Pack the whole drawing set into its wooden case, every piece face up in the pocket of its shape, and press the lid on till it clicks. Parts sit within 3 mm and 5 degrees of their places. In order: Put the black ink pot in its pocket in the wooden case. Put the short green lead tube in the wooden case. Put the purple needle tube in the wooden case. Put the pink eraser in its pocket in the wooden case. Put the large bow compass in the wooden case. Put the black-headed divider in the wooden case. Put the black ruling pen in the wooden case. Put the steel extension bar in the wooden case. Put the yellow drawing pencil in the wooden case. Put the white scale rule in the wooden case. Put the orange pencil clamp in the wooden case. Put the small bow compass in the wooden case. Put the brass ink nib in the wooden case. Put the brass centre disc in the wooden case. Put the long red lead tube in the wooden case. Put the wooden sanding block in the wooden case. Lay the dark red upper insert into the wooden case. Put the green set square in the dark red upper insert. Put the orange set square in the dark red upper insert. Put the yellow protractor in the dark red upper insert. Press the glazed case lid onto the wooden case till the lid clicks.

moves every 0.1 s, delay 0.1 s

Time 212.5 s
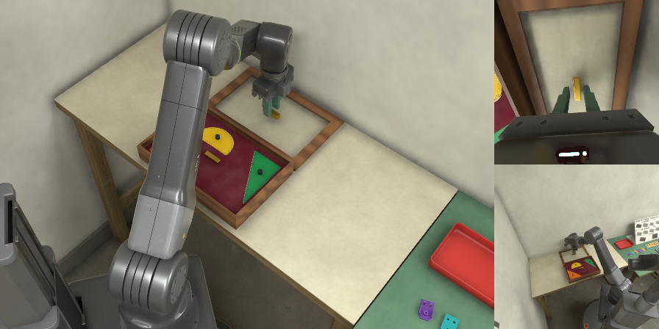C553 R520784508499600500565501576026e482670444

R500504499
hold
hold
R499499499500501499474
hold
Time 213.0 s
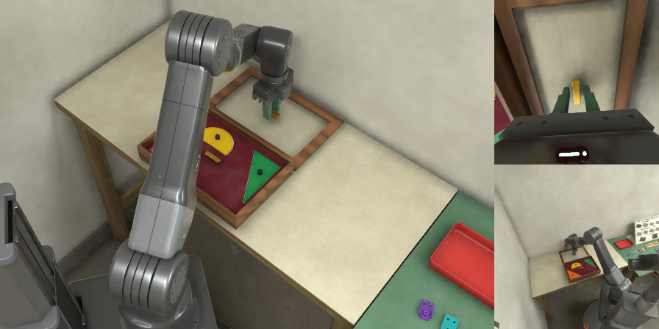C553 R520786509500600500565500576026e482672445

R499499499500500500500
hold
hold
hold
hold
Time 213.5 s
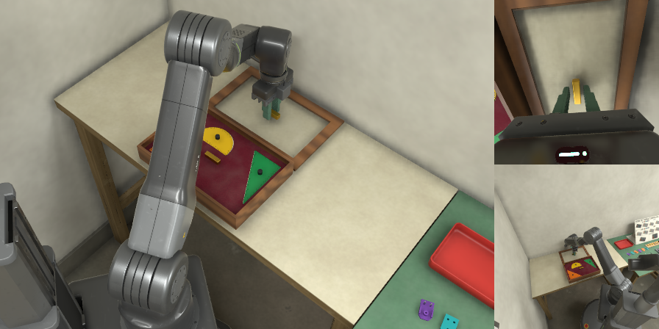C553 R520786509500600500565500576026e482672445

hold
hold
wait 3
R500488499
R500476499
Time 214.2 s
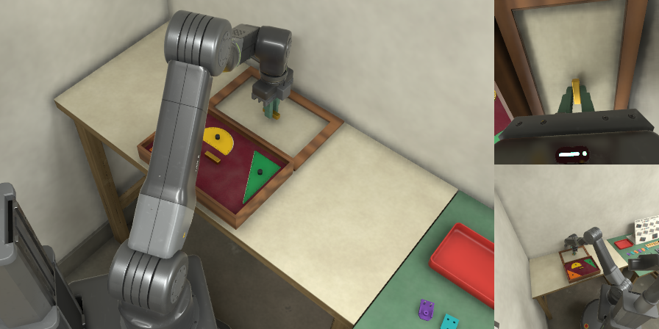C553 R520786508500600499565500576013e482672445

R499467498
R497465496
R493467490
R488472482501500499500
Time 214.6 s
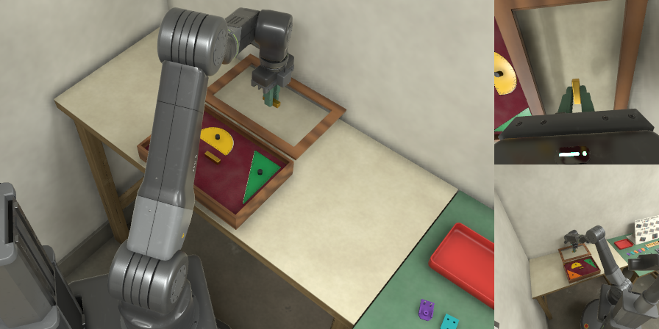C553 R519772507500600500565500576013e480666440

R480479471
R474485463500500499500
R471491458500500499500
R470496455500500499500
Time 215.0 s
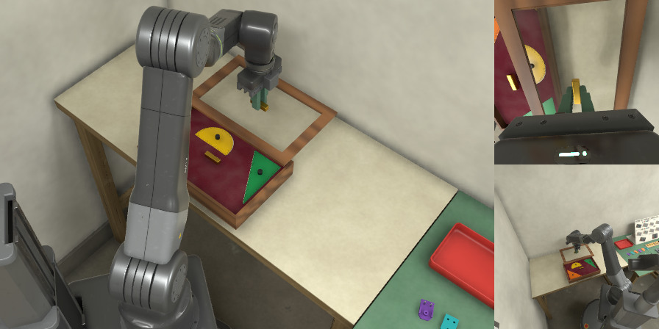C553 R510764494502600501565498576013e474656427

R469499455500500499500
R470501456500500499500
R474503462500500499500
R479505469500500499500
